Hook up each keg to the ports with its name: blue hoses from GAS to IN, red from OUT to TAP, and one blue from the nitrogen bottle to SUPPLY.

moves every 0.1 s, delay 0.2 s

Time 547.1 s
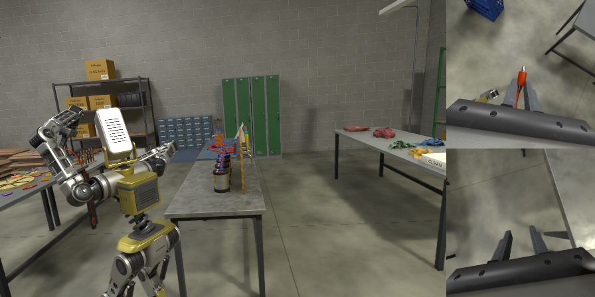C513 R343659677504586550600500493036e401591683 L272565591452587486472500596015e296541530

B511500492
B510500492
B509500492
B509500492
B509500493
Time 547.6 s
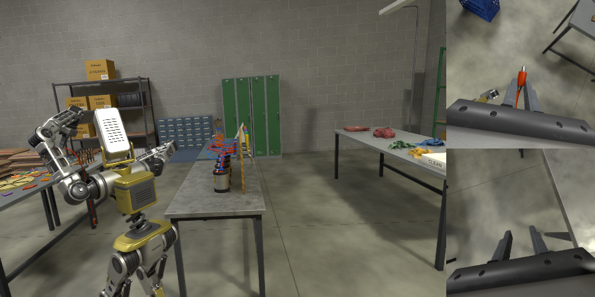C513 R342659680505586550599500490036e401591685 L268565596452587488475500597015e291541535

B509500493
B508500494
B507499494
B506499495
B505500496
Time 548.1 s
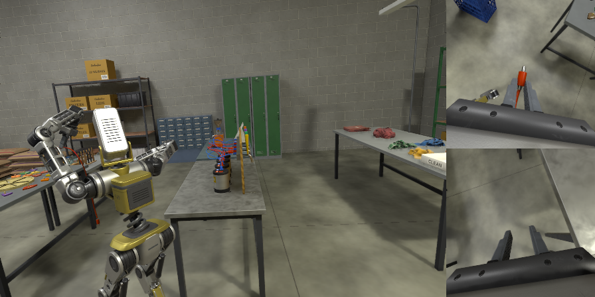C513 R342659684506586550599500487036e400591687 L265565602451587489478500598015e286541541

B505501497
B504500497
B503500498
R500500500 B501500499
hold
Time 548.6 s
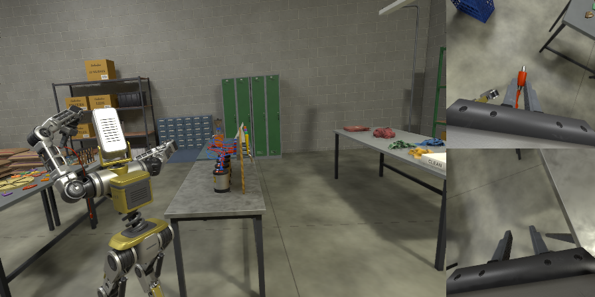C513 R341659686507586550599500486036e400591689 L264565605451587490479500598015e284541543

hold
B501500499
hold
B501500499
B502500499
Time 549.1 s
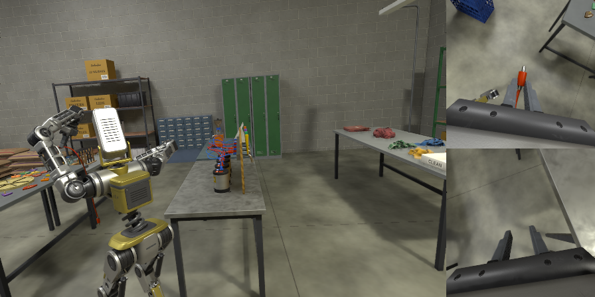C513 R341659686507586550599500486036e400591689 L264565606451587490479500598015e283541543

B502500498
B502500498
B503500498
B503500498
B503500497
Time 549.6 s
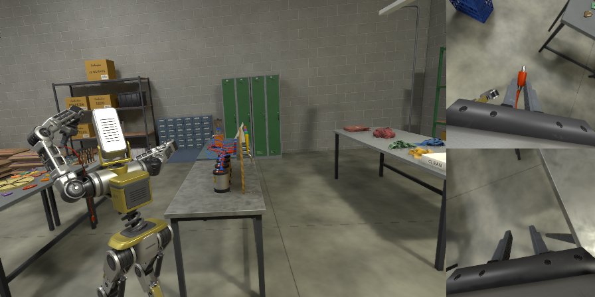C513 R341659687507586550599500485036e400591689 L263565607451587490480500598015e282541545

B504500497
B504500497
B504500497
B504500496
B504500496
